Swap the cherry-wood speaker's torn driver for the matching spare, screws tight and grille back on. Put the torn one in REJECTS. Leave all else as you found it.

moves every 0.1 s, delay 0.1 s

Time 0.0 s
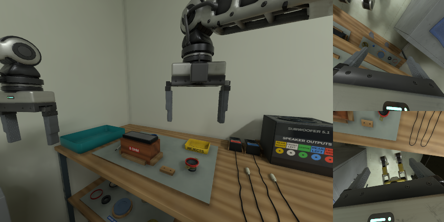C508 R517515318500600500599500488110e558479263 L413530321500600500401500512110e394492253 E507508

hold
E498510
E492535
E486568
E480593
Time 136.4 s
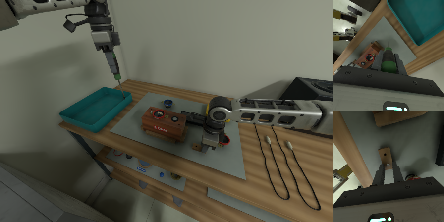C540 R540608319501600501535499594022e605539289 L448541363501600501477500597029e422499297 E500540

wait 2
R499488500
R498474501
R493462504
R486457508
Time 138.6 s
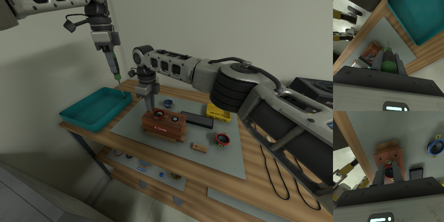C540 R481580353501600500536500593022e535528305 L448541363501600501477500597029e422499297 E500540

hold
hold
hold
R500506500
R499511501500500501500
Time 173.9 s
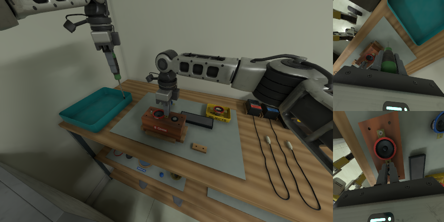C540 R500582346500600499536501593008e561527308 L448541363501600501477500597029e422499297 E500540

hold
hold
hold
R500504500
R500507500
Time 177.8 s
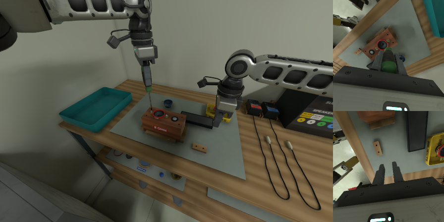C540 R547578327500600499536501593022e607525287 L480549353501600500466500594029e432498299 E500540

L500506500
L500508500500504500500
L500507501501524500500
L500508502500547500500e498506503
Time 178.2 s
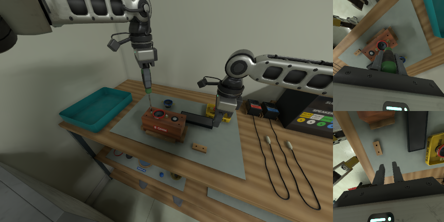C540 R547578327500600499536501593022e607525287 L480551353501600500466500594029e431498299 E500540

L501507502500558500500
L501506501500560501500
L501507501500560500500
L501507501500560500500
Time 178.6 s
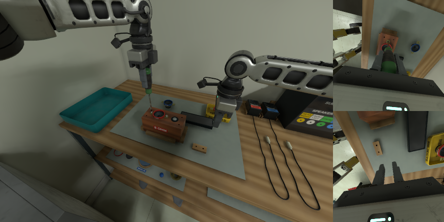C540 R547579327500600500536501593022e607526288 L480551353501600500544499590029e431501300 E500540

L501507500500560500500
L501507500499560500500
L501507500499560501500
L501507499499560501500
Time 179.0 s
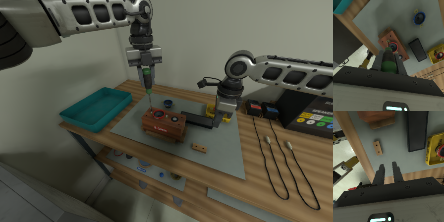C540 R547579327500600500536501593022e607526288 L481551354501600500597499523029e431504302 E500540

L501507499499560501500
L500507499499560501500
L500507498499560501500
L499507498499560501500e499505501
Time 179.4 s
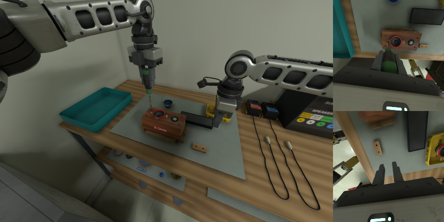C540 R547578327500600500536501593022e607526288 L481551353500600500579500439029e431507303 E500540

L499507498499560501500e499504501
L499507499499560501500
L498507499499560501500
L498507499500560501500
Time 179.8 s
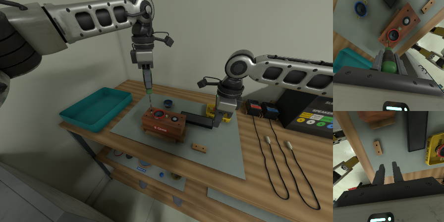C540 R547578327500600500536501593022e607526288 L482551353500600501502501400029e430508303 E500540

L498507499500560501500
L498507500500560501500
L497507500500560501500
L497507501500560501500
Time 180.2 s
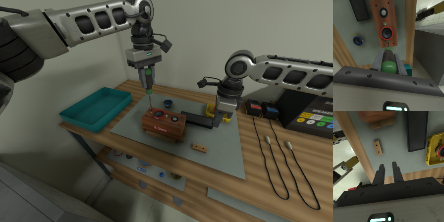C540 R547578327500600500536501593022e607526288 L481551352500600501431501428029e429511304 E500540

L498507501500560501500
L498507501500556501500
L499507501500535501500
L499507501500513501500
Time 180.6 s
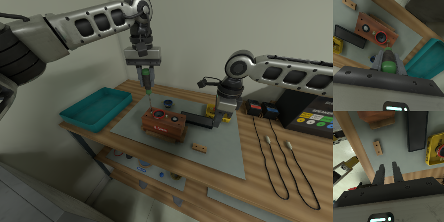C540 R547578327500600500536501593022e607526288 L481551352501600501401500517029e428513304 E500540

hold
hold
L499501501499498501500
L500496501499493501500
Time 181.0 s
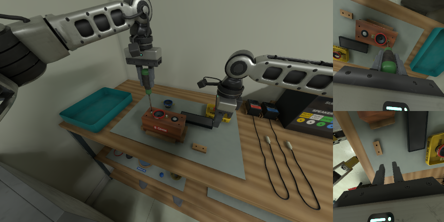C540 R547578327500600500536501593022e607526288 L480551352501600501404500528029e428513304 E500540

L500496500500475501500e502492498
L500497499500455501500
L501499500500445500500
L502500501500442500500
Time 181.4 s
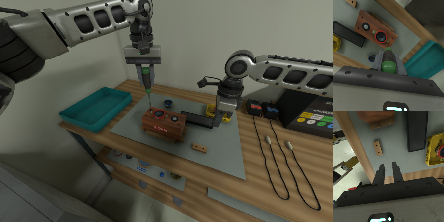C540 R547578327500600499536501593022e607526287 L480550352499600500400499491029e429511304 E500540

L502499500500440500500
L501499500500440500500
L501500501500440500500
L501500501500440500500
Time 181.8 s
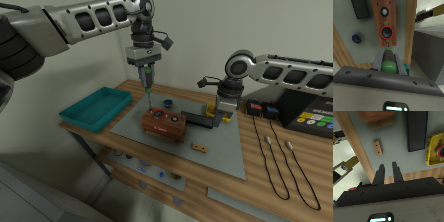C540 R547578327500600499536501593022e607525287 L481550352499600500444499417029e430509304 E500540

L501500501500441500500e501493497
L500500501500441500500
L500499501500440500500
L500500501500440500500
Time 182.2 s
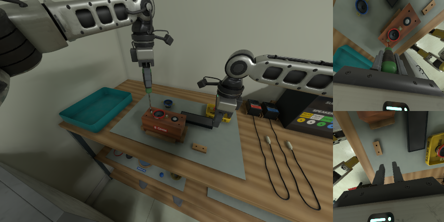C540 R547578327500600499536501593022e607526287 L481550353499600499529500404029e431507303 E500540

L499500502500440500500
L499500501500440500500
L499499501500440500500
L499500501500441500500
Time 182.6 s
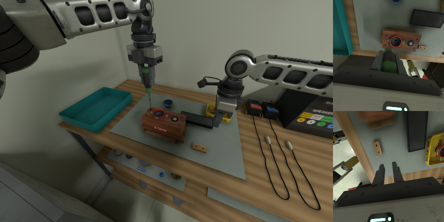C540 R547578327500600499536501593022e607526287 L481550353500600499593500464029e432505302 E500540

L499500500500441500500e500492496
L498500500500440500500
L499499499500440500500
L499499499500440500500
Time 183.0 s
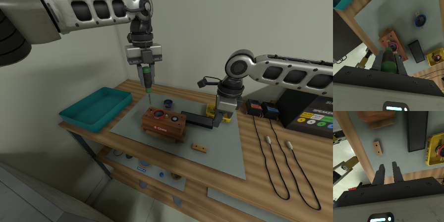C540 R547578327500600499536501593022e607525287 L481550353500600500587500550029e431502301 E500540

L499500499499440500500
L499501499499445499500
L499505499500465500500
L500509500500491500500
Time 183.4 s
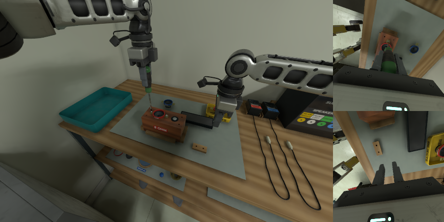C540 R547578327500600499536501593022e607525287 L480550353501600500517500598029e431500300 E500540

L500507501500523500500
L501507502500548500500
L501507502500559500500e499508504
L501506501500561500500e499507503
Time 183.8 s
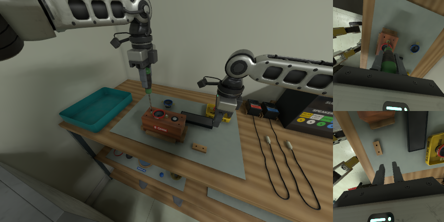C540 R547578327500600500536501593022e607525288 L480551353501600500540499592029e431501301 E500540

L501506500500561500500e500508504
L501506500500561500500
L501506500499561501500
L501506499499561501500
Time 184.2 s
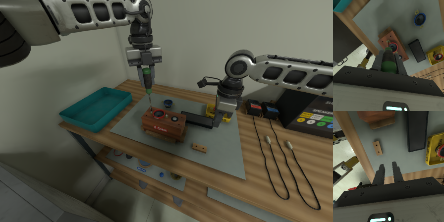C540 R547578327500600499536501593022e607526288 L481551353501600500597499526029e431503302 E500540

L501506499499561501500
L500506499499561501500
L500506498499561501500
L499506498499561501500
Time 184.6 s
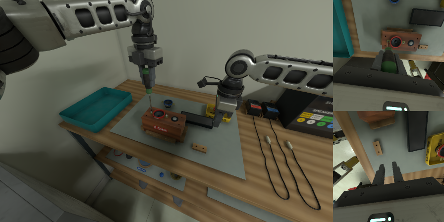C540 R547578327500600500536501593022e607525288 L482551353500600500580500441029e431506303 E500540

L499507498499561501500
L498507499499561501500
L498507499499561501500e498504501
L498507499499561501500
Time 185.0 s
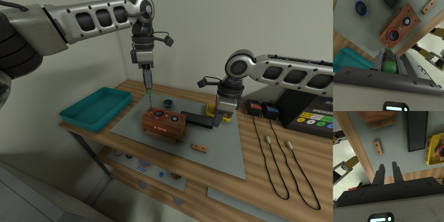C540 R547578327500600500536501593022e607525288 L482551353500600501504501400029e430509304 E500540

L498507499500561501500
L497507499500561501500
L497507500500561501500
L497506501500561502500
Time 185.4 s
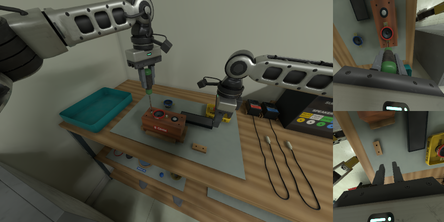C540 R547578327500600500536501593022e607526288 L481552352500600501432501427029e429510304 E500540

L498507501500561502500
L498507502500557501500
L498506502500536501500
L499506501500514501500
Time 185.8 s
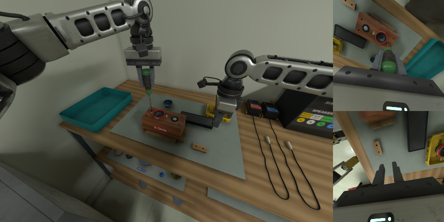C540 R547578327500600500536501593022e607526288 L481552352500600501401500517029e428513304 E500540

hold
hold
L499501501499499500500
L499496501499493500500
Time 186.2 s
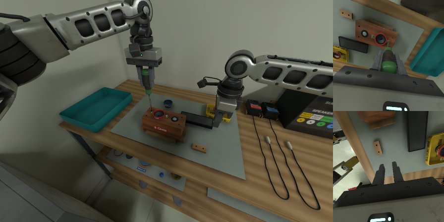C540 R547578327500600500536501593022e607526288 L481552352500600501404500528029e428513304 E500540

L500495501500475501500
L501497500500455501500
R500500500 L501500499500445500500e502493499
L501500500500442500500
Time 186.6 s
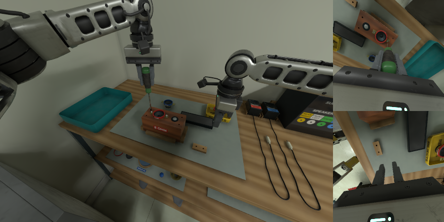C540 R547578327500600499536501593022e607526287 L481550352500600501400500492029e429512304 E500540

L501499500500440500500
L501500500500440500500
L501500501500440499500
L501500501500440499500
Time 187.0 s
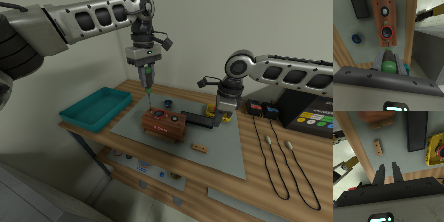C540 R547578327500600499536501593022e607525287 L481550352499600500444499417029e430509303 E500540

L501499501500440500500
L501500501500441500500
L500500502500441500500e502493498
L499500502499440500500
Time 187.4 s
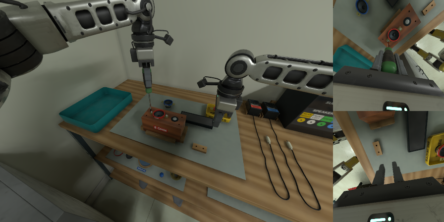C540 R547578327500600499536501593022e607525287 L481550352500600500529500404029e431508303 E500540

L499499501500440500500
L499500501500440500500
L499500501500440500500
L499500501500440500500
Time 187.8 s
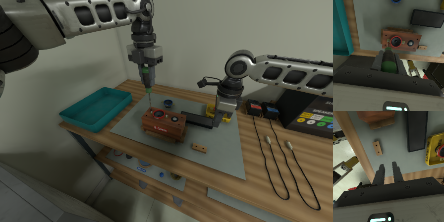C540 R547578327500600499536501593022e607526287 L481550353500600500588500453029e431505302 E500540

L499499500500441500500e500491496
L498499499500441500500
L499500499500440500500
L499500500499440500500
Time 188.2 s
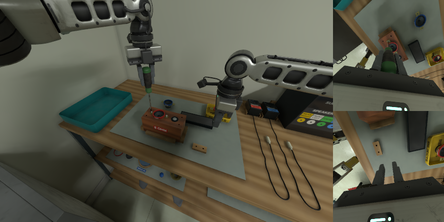C540 R547578327500600499536501593022e607526287 L481550353500600500587500550029e431502301 E500540

L499500499499440499500
L499500499500444500500
L499505499500465500500
L501509500500492500500
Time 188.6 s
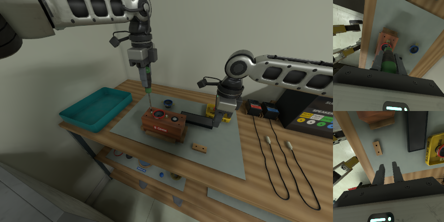C540 R547578327500600499536501593022e607526287 L480551353501600500517500599029e431500300 E500540

L500507501500523500500
L500507501500548500500
L501507501500558500500
L501506501500561500500e501507503
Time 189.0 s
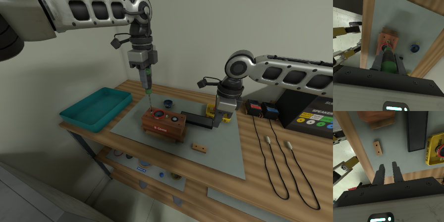C540 R547578327500600500536501593022e607526288 L480552353501600500540499591029e431501301 E500540

L501506501500561500500
L501506500499561501500
L501506500499561501500
L501506499499561501500
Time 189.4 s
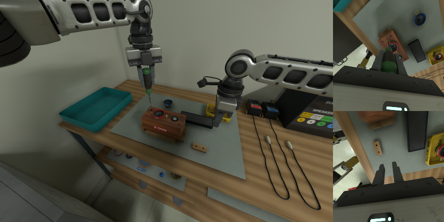C540 R547578327500600499536501593022e607525288 L481551353501600500597499526029e431503302 E500540

L500506499499561500500
L500506499499561500500
L500506498499561501500
L500506498500561501500
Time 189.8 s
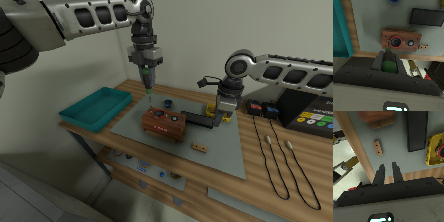C540 R547578327500600500536501593022e607525288 L481551353501600500581500441029e431506303 E500540

L499506498499561501500
L498506499499561501500e499505502
L498506499499561501500e498504501
L498506499499561501500
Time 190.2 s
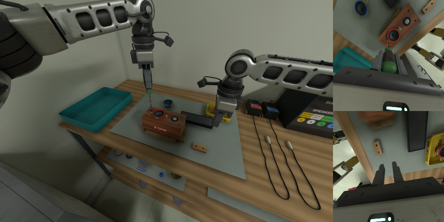C540 R547578327500600500536501593022e607525288 L482551353500600500504500400029e430508303 E500540

L498506499500561501500
L498506499500561501500
L497506500500561501500
L497506501500561501500
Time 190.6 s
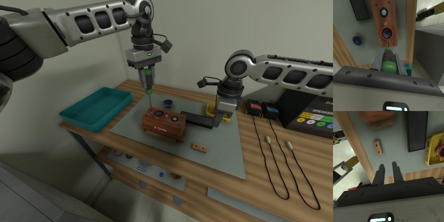C540 R547578327500600500536501593022e607526288 L481552352500600501432501427029e429510304 E500540

L497506501500561501500
L498506501500557501500
L499506501500536501500
L499506501500514501500
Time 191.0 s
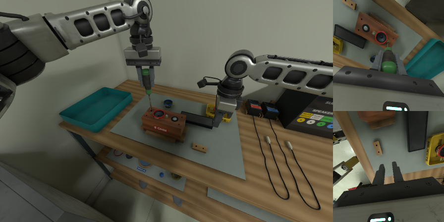C540 R547578327500600500536501593022e607526288 L481552352501600501401500517029e428513304 E500540

hold
hold
L499501501499499501500
L499496501499494501500
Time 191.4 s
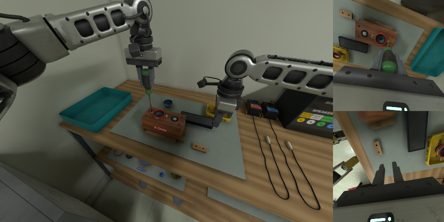C540 R547578327500600500536501593022e607526288 L481552352500600501404500528029e428513304 E500540

L500495500500475501500
L500496499500455501500e502492498
L502499499500445500500e502492498
L502500501500441500500
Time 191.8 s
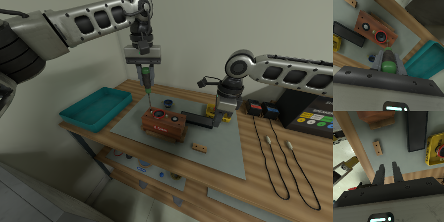C540 R547578327500600499536501593022e607525287 L481550352499600501400499492029e429511304 E500540

L501500501500440500500
L501500501500440499500
L501500501500440499500
L501500501500440500500
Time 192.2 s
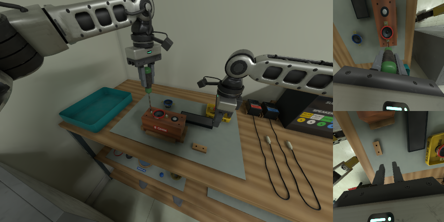C540 R547578327500600499536501593022e607525287 L481550352499600500444500417029e430509303 E500540

L501500501500441500500
L500500501500441500500
L500499501500440500500e502492498
L500499501500440500500
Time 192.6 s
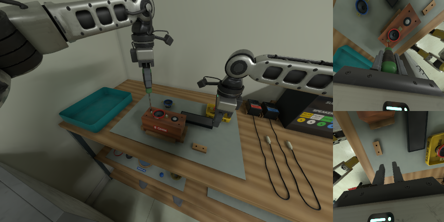C540 R547578327500600499536501593022e607525287 L481550353499600500518500402029e431508303 E500540

L499500501500440500500
L499500501499440500500
L499500501500440500500
L499500501500441500500
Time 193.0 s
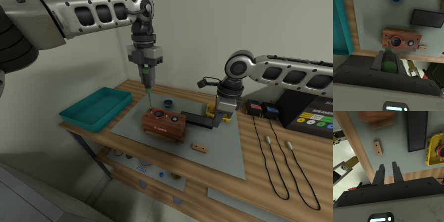C540 R547578327500600499536501593022e607526287 L481551353500600499588500453029e432505302 E500540

L498500500500441500500
L498499500500440500500e499491495
L499500499500440500500
L499499499500440500500
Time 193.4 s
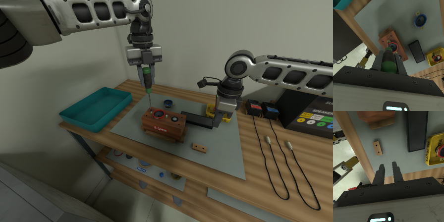C540 R547578327500600499536501593022e607526287 L481551353500600500587500550029e431503301 E500540

L499500499500440500500
L499500499500444499500
L500505499499465499500
L500509500500492500500
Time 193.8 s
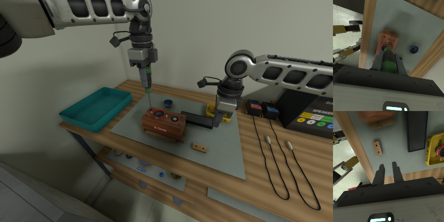C540 R547578327500600499536501593022e607526287 L480551353500600500526499596029e431499299 E500540

L501508501500523500500
L501507502500548500500
L501507502500559500500
L501506501500561500500e499507503
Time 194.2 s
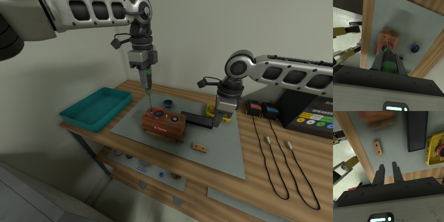C540 R547578327500600500536501593022e607526288 L480552353501600500540499591029e431501301 E500540

L501506500500561500500
L501506500500561500500
L501506500499561500500
L501506500499561501500
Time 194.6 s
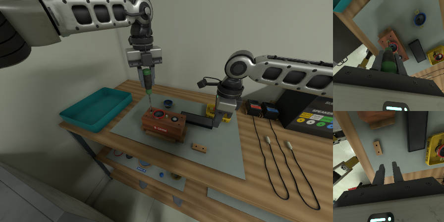C540 R547579327500600500536501593022e607526288 L481552353501600500597499526029e431504302 E500540

L501506499500561501500
L500506498500561501500
L500506499499561501500
L500506499499561501500
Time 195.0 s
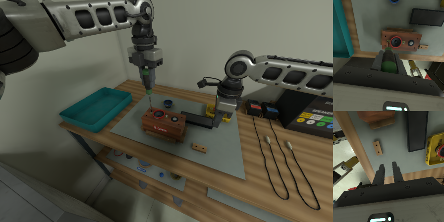C540 R547579327500600500536501593022e607526288 L481552353500600501580500440029e430507303 E500540

L499506499499561501500
L498506498499561501500e498505501
L498506499499561501500e498504500
L498506499499561501500
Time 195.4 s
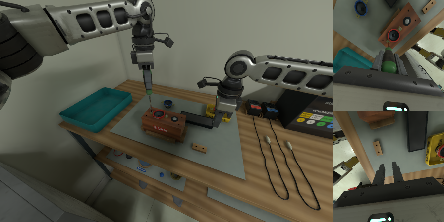C540 R547578327500600500536501593022e607526288 L482552353500600501504501400029e430509303 E500540

L498506499500561501500
L498506499500561501500
L497506500500561501500
L497506501500561501500
